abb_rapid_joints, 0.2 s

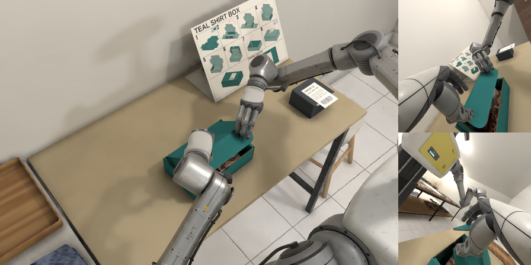R joints 70 48 -102 70 -2 78 54, 553 -98 154, -32 55 -77, -39 66 64, 56, tips 13 15 134, 25 87 136, 6 86 135, -11 87 131. L joints 28 46 -40 137 32 -59 29, 544 84 204, 25 -27 -93, -65 67 -37, 45, tips 14 -20 134, 25 -81 136, 6 -82 136, -11 -83 131. Torso joints 760. Base. Camera 12 555 1148, 49 -41 -77, -63 -77 1
T_ROB_R: MoveAbsJ [69.5,47.7,-101.6,70.3,-2.4,77.8,53.6], vmax, fine, tool0;
T_ROB_R: g_MoveTo 55.7;
T_ROB_R: Set_thumb [12.7,14.8,134.1];
T_ROB_R: Set_index [24.9,86.9,135.5];
T_ROB_R: Set_middle [6.3,86.5,135.3];
T_ROB_R: Set_ring [-11.2,87.0,131.0];
T_ROB_L: MoveAbsJ [27.6,46.1,-39.9,136.8,32.5,-59.4,29.5], vmax, fine, tool0;
T_ROB_L: g_MoveTo 45.4;
T_ROB_L: Set_thumb [13.5,-19.7,134.1];
T_ROB_L: Set_index [24.6,-81.2,135.6];
T_ROB_L: Set_middle [6.5,-81.5,135.5];
T_ROB_L: Set_ring [-11.4,-82.7,131.2];
Set_torso [760.5];
Set_base [0.0,0.0,0.0];

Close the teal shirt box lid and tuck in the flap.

T_ROB_R: MoveAbsJ [69.5,47.7,-101.6,70.1,-2.3,77.8,53.8], vmax, fine, tool0;
T_ROB_R: g_MoveTo 54.9;
T_ROB_R: Set_thumb [12.8,15.6,134.1];
T_ROB_R: Set_middle [6.3,86.7,135.4];
T_ROB_R: Set_ring [-12.1,83.0,131.0];
T_ROB_L: MoveAbsJ [28.3,38.8,-43.0,137.8,19.9,-71.7,38.3], vmax, fine, tool0;
T_ROB_L: g_MoveTo 45.7;
T_ROB_L: Set_thumb [13.4,-19.8,134.0];
T_ROB_L: Set_index [24.6,-81.4,135.6];
T_ROB_L: Set_ring [-11.4,-82.9,131.2];
